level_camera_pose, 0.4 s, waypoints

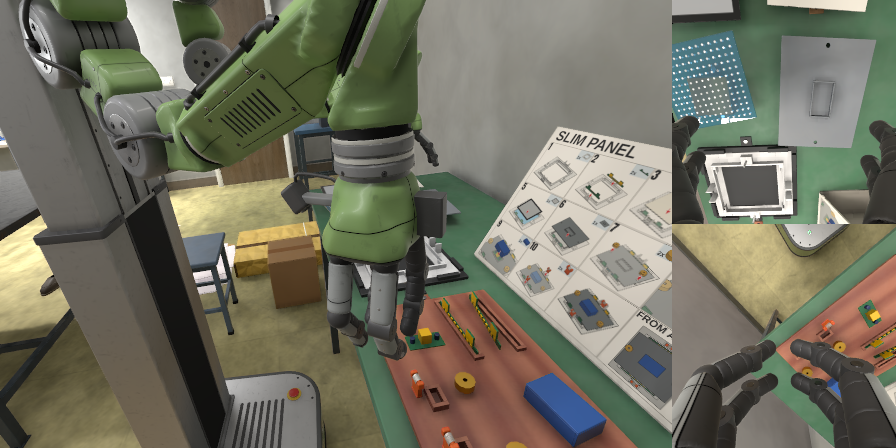R 27 225 247, 3 100 -3, 49 1 87, 13, tips 18 -15 147, 18 14 146, -18 14 146, -18 -14 146. L 160 262 902, 0 100 0, 99 0 11, 126, tips 18 85 140, 18 -84 140, -18 -84 140, -18 84 140. Base. Camera 411, -3 42 91, 100 8 0
R507556312503600497549501587013t500500500i500500500m500500500r500500500 L540566476500600500599500511126t500500500i500500500m500500500r500500500 B500500500

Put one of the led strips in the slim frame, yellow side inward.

R522564334505600494576500565013t500500499i500501500 L538571501500600500573500568126
